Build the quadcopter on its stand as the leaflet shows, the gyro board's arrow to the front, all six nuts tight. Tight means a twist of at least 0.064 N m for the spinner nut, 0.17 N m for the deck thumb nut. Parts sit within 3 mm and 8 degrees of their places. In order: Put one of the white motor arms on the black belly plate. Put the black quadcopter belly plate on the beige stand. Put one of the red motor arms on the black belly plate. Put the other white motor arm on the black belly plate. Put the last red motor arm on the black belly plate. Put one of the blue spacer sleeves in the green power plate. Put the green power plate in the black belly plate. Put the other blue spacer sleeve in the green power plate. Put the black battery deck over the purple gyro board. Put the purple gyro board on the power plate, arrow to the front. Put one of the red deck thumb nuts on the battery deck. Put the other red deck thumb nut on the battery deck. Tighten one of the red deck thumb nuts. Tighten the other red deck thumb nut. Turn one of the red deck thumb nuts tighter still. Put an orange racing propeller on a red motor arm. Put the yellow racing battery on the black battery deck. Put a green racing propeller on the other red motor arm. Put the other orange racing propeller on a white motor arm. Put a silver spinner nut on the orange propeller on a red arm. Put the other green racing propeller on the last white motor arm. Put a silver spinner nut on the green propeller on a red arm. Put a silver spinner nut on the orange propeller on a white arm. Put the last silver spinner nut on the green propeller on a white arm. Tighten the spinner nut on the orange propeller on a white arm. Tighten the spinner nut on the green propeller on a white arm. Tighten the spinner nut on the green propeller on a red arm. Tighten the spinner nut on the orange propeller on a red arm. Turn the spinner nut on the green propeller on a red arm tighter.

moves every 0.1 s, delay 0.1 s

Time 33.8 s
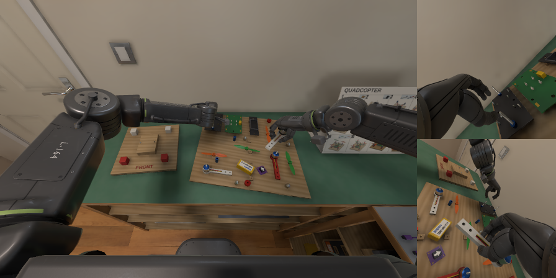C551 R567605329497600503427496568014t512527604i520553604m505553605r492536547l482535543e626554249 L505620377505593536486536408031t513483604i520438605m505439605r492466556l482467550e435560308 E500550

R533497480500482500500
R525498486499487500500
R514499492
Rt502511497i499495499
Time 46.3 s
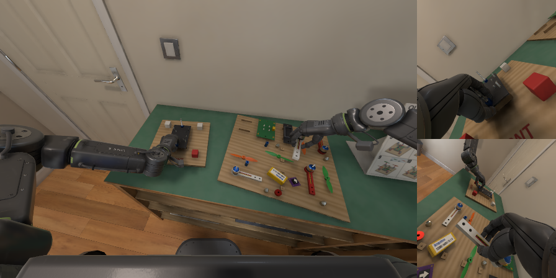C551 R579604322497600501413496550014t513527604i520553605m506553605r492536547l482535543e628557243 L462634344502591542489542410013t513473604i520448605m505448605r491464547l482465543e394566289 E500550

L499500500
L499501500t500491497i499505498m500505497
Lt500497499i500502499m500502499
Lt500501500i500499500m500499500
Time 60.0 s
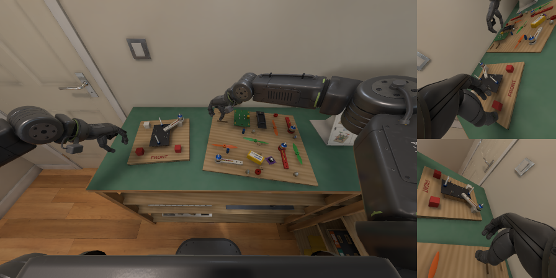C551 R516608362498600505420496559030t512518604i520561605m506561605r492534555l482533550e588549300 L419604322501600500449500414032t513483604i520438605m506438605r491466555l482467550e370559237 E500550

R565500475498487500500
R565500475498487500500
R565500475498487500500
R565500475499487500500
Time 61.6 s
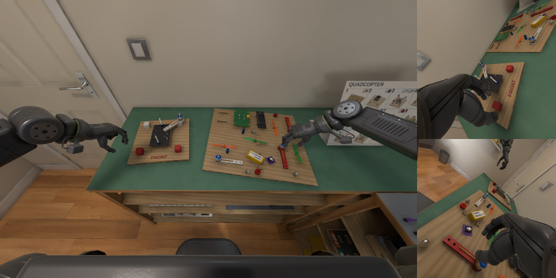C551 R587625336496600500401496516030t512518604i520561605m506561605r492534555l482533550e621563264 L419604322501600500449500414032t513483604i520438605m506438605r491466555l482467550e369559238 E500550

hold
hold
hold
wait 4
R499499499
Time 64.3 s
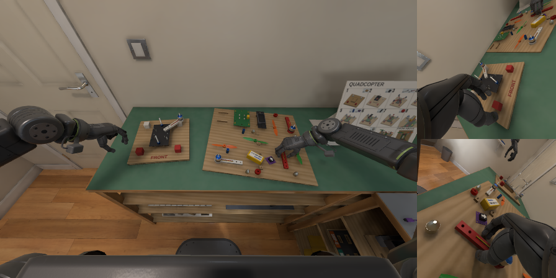C551 R586642336497600500401497515030t512518604i520560605m506561605r492534555l482533550e619569269 L419604322501600500449500414032t513483604i520438605m506438605r491466555l482467550e369559238 E500550

Rt500508500i500493500m500492500
Rt501507500m500493500
Rt501506499i500499500m500498499r500500499l500500499
Rt501511497i500497499m499497498r500500497l500500498
Rt501514496i500495499m499495498l501500498
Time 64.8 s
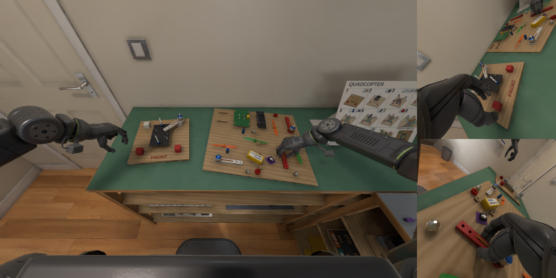C551 R586642336497600500401497515018t513524604i520556605m506555604r492534555l482533550e618569269 L419604322501600500449500414032t513483604i520438605m506438605r491466555l482467550e369559238 E500550

Rl501500498
Rt501509498r500500498l501501498
Rt501510497i499494498m500495498r500500498
Rm500494498r499500498l500500498
Ri499494498r499500498l500500498
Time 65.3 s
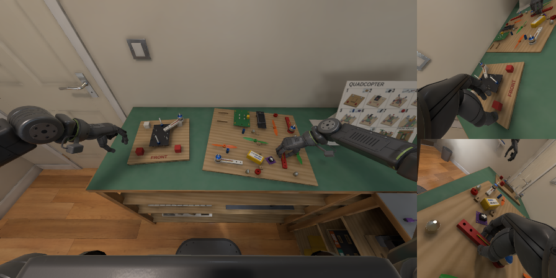C551 R586642336497600500401497515014t513528604i520554605m505554604r492534551l482534546e618569269 L419604322501600500449500414032t513483604i520438605m506438605r491466555l482467550e369559238 E500550

hold
Rr500501498l500500498
hold
R500498499 L502500499
R500492499r500501498l500501499 L510500500500499500500t500495500i499503500m500502500l501500499
R500484499 L522500500500498500500t500499500i500501500m500501500l501500500
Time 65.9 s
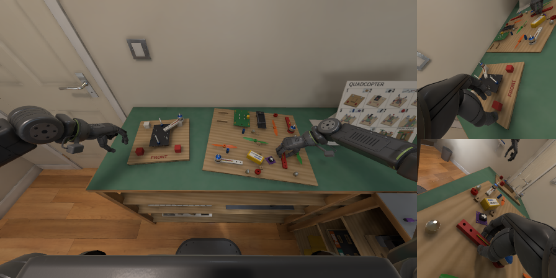C551 R586641336497600500401497515014t513528604i520554605m505554604r492535548l482534544e619569268 L420604322501600500450500414031t513482604i520439605m506438605r491466555l482467550e369559239 E500550

R500476499 L539500502501496500500t500495499i500503499m500503499
R500470499 L554501503501494500500t500501500i500499500m499500500
R500458499e505483494 L563501503501493500500m500500501
R500447499 L568502503501493499500m500499501
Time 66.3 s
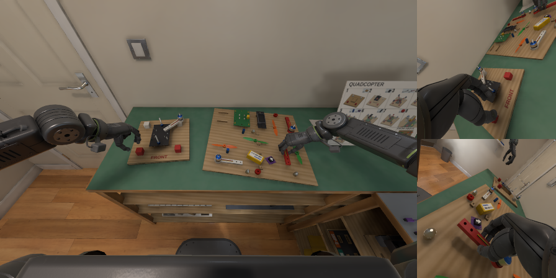C551 R586632336497600500401497515014t513528604i520554605m505554604r492536547l482535543e620565266 L436605324500600500455500411028t513481604i520440605m505440605r491466555l482467550e372554251 E500550

R498439495500503501500 L569501503501493499500e527477566
R496438490500507501500 L569502503501493499500t500501500e535478569
R492448482500513500500 L569501503501493499500e543481569
R489461475500517500500 L569501503502493499500e551486567
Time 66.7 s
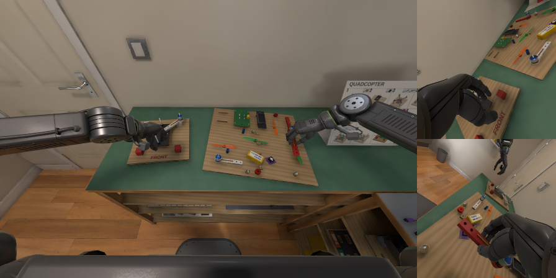C551 R585611333497600501402497522014t513528604i520554605m505554604r492536547l482535543e624559259 L460606325500600501463501407030t512482604i520439605m505439606r491466555l482467550e383546274 E500550

R487476471500520500500 L569502503502493499500e557491563
R486485471500521501500 L569501504502493499500e565495558
R488491476500518501500 L569502504501493499500e568497551
R491495483500513501500 L568502503501492499500e574492543
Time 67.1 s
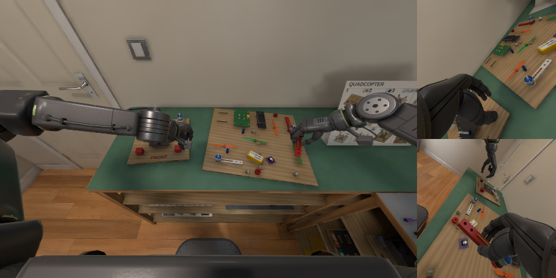C551 R581605324498600502411497545014t513527604i520554605m505554604r492536547l482535543e627558245 L484607327500600502471502404030t512482604i520439605m505439606r491466555l482467550e404543295 E500550

R494497490 L568502503501492499500e580480533
L567503503501493500500e583477524
L565509504501493500500e583480516
L560519504501494500500e577495511
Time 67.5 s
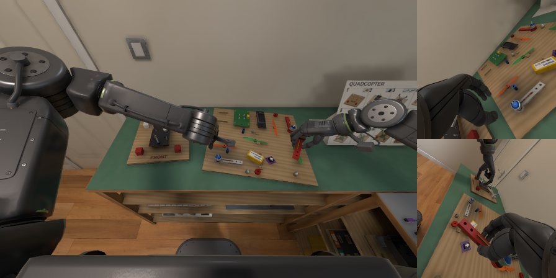C551 R579604322497600502413497550014t513528604i520554605m505554604r492536547l482535543e627558242 L508608328500600502480502402030t512482604i520439605m505439606r491466555l482467550e432537305 E500550

L545534503501495499500
L529546501501496499500
L513545501
L504537500
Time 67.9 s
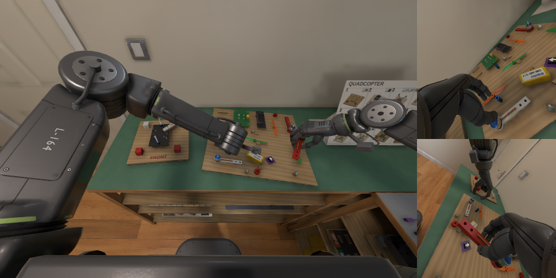C551 R579604322497600502413497550014t513528604i520554605m505554604r492536547l482535543e627558242 L521622329500600503485503401030t512482604i520439605m505439606r491466555l482467550e449544308 E500550

L499522500
hold
hold
hold
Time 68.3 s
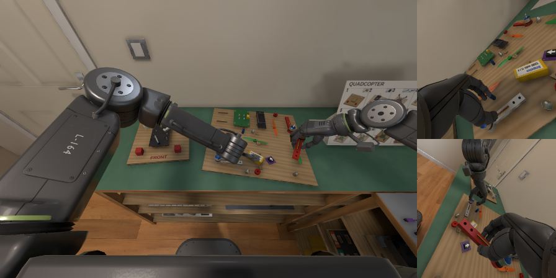C551 R579604322497600502413497550014t513527604i520554605m505554604r492536547l482535543e627558242 L521628329500600503485503401030t512482604i520439605m505439606r491466555l482467550e450549309 E500550

Rt500511497r500501500
hold
hold
hold
hold
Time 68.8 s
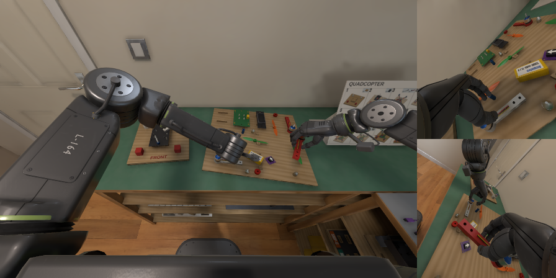C551 R579604322497600502413497550014t512527604i520554605m505554604r492536547l482535543e627558242 L521628329500600503485503401030t512482604i520439605m505439606r491466555l482467550e450549309 E500550

L497499499
hold
hold
hold
hold
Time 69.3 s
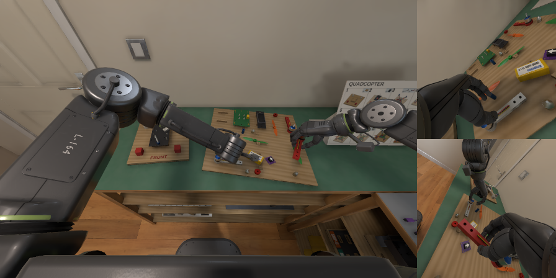C551 R579604322497600502413497550014t512527604i520554605m505554604r492536547l482535543e627558242 L521627329500600503485503401030t512482604i520439605m505439606r491466555l482467550e450548309 E500550

L499508499
L499516500
L498523500
L498524500
L498522499
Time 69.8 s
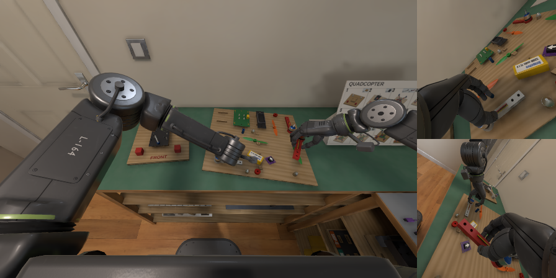C551 R579604322497600502413497550014t512527604i520554605m505554604r492536547l482535543e627558242 L521633330500600503485503401030t512482604i520439605m505439606r491466555l482467550e451554309 E500550

L498519499
L498517498
L499515499
L499510499
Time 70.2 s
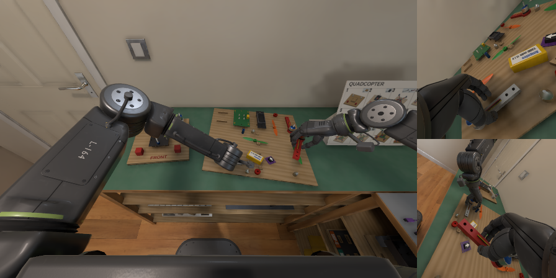C551 R579604322497600502413497550014t512527604i520554605m505554604r492536547l482535543e627558242 L520640330500600503485503401030t512482604i520439605m505439606r491466555l482467550e451559309 E500550

hold
hold
Lt500498500i500503500m500504499
Lt500493500i500508500m500509499
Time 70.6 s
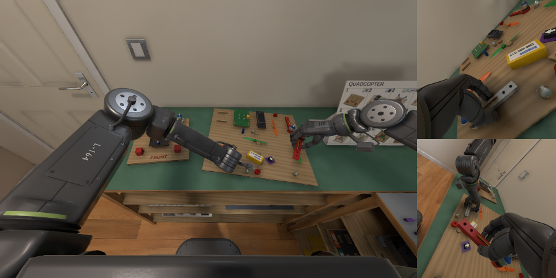C551 R579604322497600502413497550014t512527604i520554605m505554604r492536547l482535543e627558243 L520642330500600503485503401029t512482604i520440605m505440605r491466555l482467550e451559309 E500550

Lt500495500i500505500m500504500
Lt501494499i500502499m500502499r500500499l500500499
Lt501489498i499504499m500504499r500500497l500500498
Lt501486497i499505499m500506498
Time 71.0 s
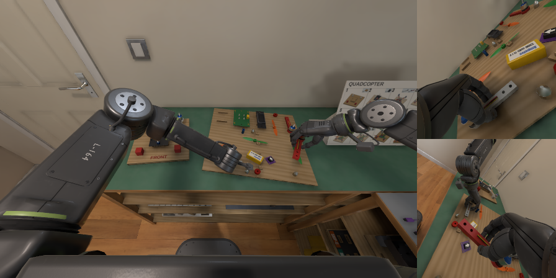C551 R579604322497600502413497550014t512527604i520554605m505554604r492536547l482535543e627558243 L520642330500600503485503401015t513474604i519446605m505447604r491466554l482467549e451559309 E500550

Ll501500498
Lt501489497i500505499m500505498r500500498l501500498
Li500506498m499506498r500500498
Lr500500498l500500498
Lr500500498l500500498
Lt501489497m500506498r500500498
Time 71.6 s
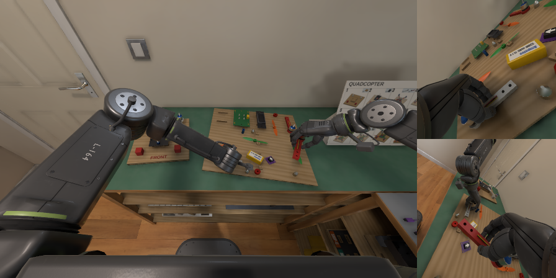C551 R579604322497600502413497550014t512527604i520554605m505554604r492536547l482535543e627558243 L520642330500600503485503401013t513474604i520447605m505447605r492467550l482467545e451559309 E500550

hold
Li499505499r500499498l500499498
L499499499
L499493499
L499486499
L499477499
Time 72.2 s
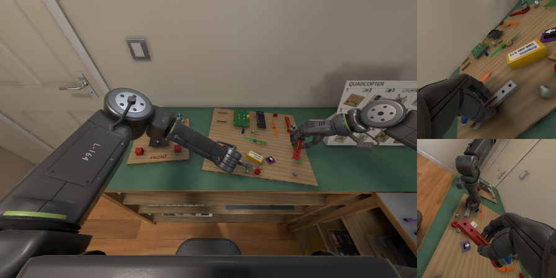C551 R579604322497600502413497550014t512527604i520554605m505554604r492536547l482535543e627558242 L520641330500600503485503401014t513474604i520447605m505447605r492466548l482466543e451558309 E500550

L499471499r500499499l500499500e495480500
L499459499e494472499
L500449499e493465497
L500442499e491462495
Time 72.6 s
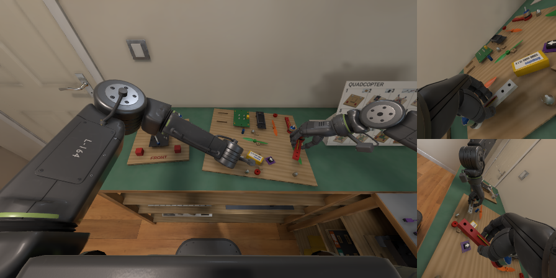C551 R579605322497600502413497550014t512527604i520554605m505554604r492536547l482535543e627558242 L520631330501600504485504401014t513473604i520447605m505447605r492465547l482465543e449550309 E500550

L499442499e489464494
L499451499e492470494
Rt502511496i499495499m500494497 L499464499e495478495
L499479499
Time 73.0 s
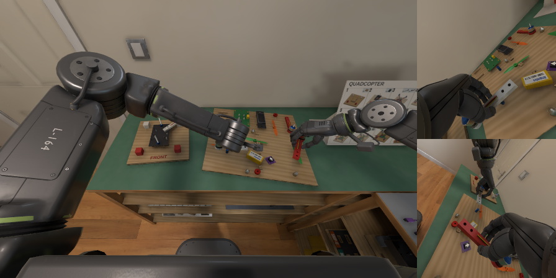C551 R579604322497600502413497550014t512527604i520554605m505554604r492536547l482535543e627558242 L520612330501600504485504401013t513473604i520447605m505447605r492465547l482465543e446538307 E500550

L499490499
hold
hold
hold
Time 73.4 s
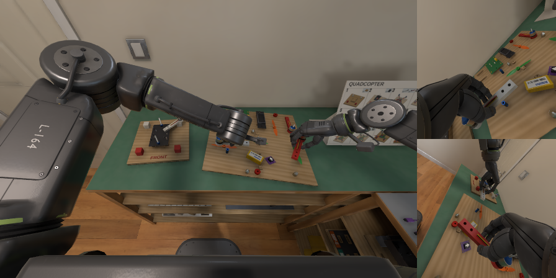C551 R579604322497600502413497550014t513528604i519554605m505553604r492536547l482535543e627558242 L520608330500600503485503401013t513473604i520447605m505447605r492465547l482465543e445537306 E500550

B500504500
B500515500
B500530501
B499544501
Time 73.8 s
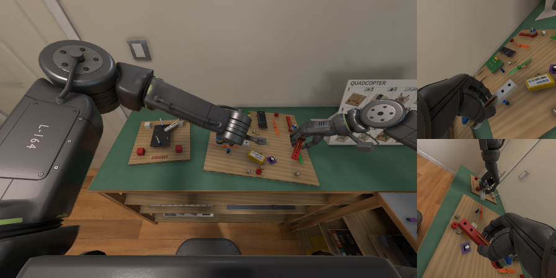C551 R578605322496600502413496550014t513527604i519554605m505553604r492536547l482535543e624558243 L519608330500600503485503401013t513473604i520447605m505447605r492465547l482465543e442537306 E500550

B499553501
B499555501
Rt500511496m500494498 B499552501
B499543501
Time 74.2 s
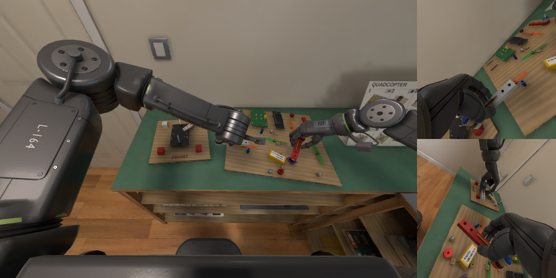C551 R579604322498600502413497550014t513528604i519554605m505553604r492536547l482535543e629558242 L521608330501600503485503401013t513473604i520447605m505447605r492465547l482465543e447537307 E500550

B500530501
B500514500
hold
hold
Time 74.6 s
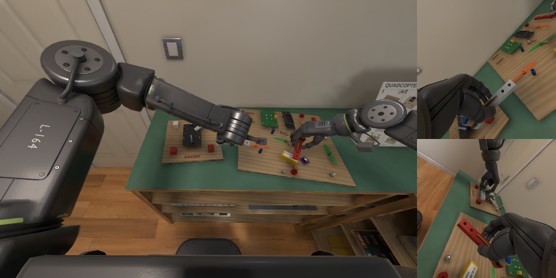C551 R580604322498600502413497550014t513528603i519554605m506553604r492536547l482535543e629558242 L521608330501600503485503401013t513473604i520447605m505447605r492465547l482465543e447537306 E500550

hold
hold
hold
hold
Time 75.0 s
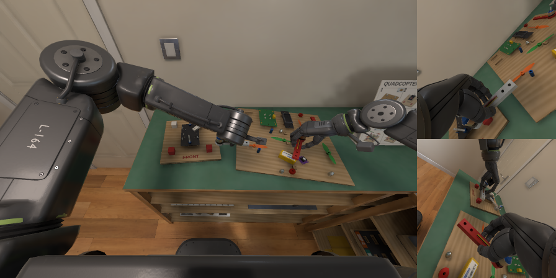C551 R579604322497600502413497550014t513528603i519554605m506553604r492536547l482535543e627558242 L520608330500600503485503401013t513473604i520447605m505447605r492465547l482465543e445537307 E500550

hold
hold
hold
hold
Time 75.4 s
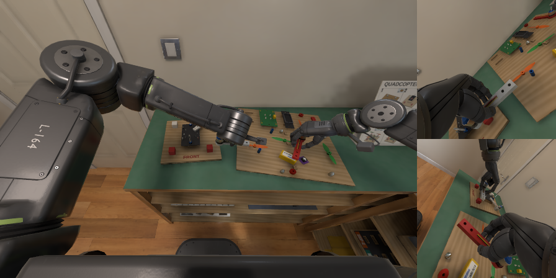C551 R579604322497600502413496550014t513528603i519554605m506553604r492536547l482535543e627558242 L520608330500600503485503401013t513473604i520447605m505447605r492465547l482465543e445537306 E500550

hold
L491499505500502500500
L482499512500505500500
L469499523500508500500
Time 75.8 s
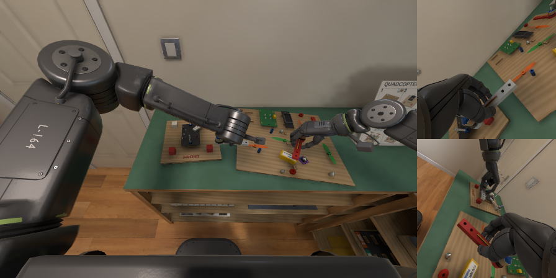C551 R579604322497600502413496550014t513528603i519554605m506553604r492536547l482535543e627558242 L517608333500600503481503402013t513473604i520447605m505447605r492465547l482465543e442537307 E500550

L458499532501511500500
L450499538501513501500e451502492
L447499540501514501500e451502489
L447499541501514501500e455501487
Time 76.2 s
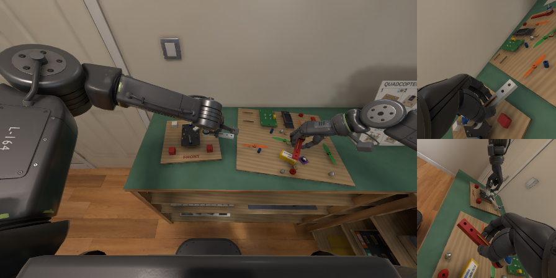C551 R579604322497600502413497550014t513528603i519554605m506553604r492536547l482535543e627558242 L503608344500600504468504405013t513473604i520447605m505447605r492465547l482465543e426538304 E500550

L447499540501514500500e461503487
L447499541501513500500t500489497r500499499
L446499541501513500500
L446499541501514501500
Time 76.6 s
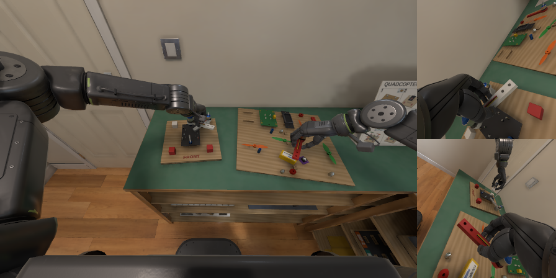C551 R579604322497600502413497550014t513528603i519554605m506553604r492536547l482535543e627558242 L485608359500600504453504412014t513474604i520447605m505447605r492464547l482465543e413539299 E500550

L446500541501514501500
L447504540501514501500
L450511538501513501500
L458526531501511500500
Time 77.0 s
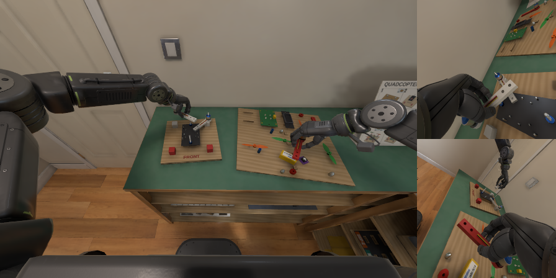C551 R579604322497600502413497550014t513528603i519554605m506553604r492536547l482535543e628558242 L465610375500600504438503422014t513474604i520447605m505447605r492464547l482465543e407546298 E500550

Rt500510497 L469539523501508500500
L482541512501505500500
L492534505e507522505
L498521500
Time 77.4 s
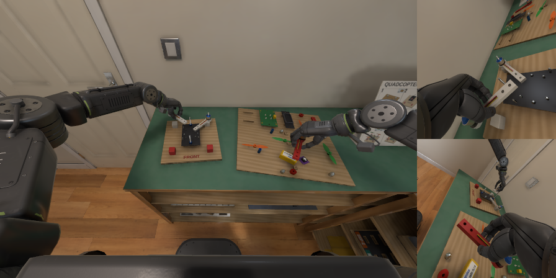C551 R579604322497600502413497550014t513527604i519554605m506553604r492536547l482535543e628558242 L459624380501600504433504426014t513474604i520447605m505447605r492464547l482465543e407558299 E500550

L499511498
L500505498501500501500
L499503498
L500503499
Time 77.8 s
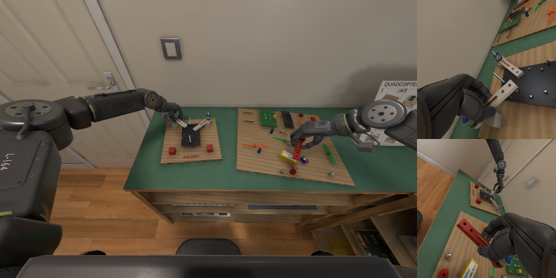C551 R579604322497600502413497550014t513527604i519554605m506553604r492536547l482535543e627558242 L459626380500600505433504426014t513474604i520447605m505447605r492464547l482465543e408559299 E500550

L500502499
L500502499
hold
L499501498
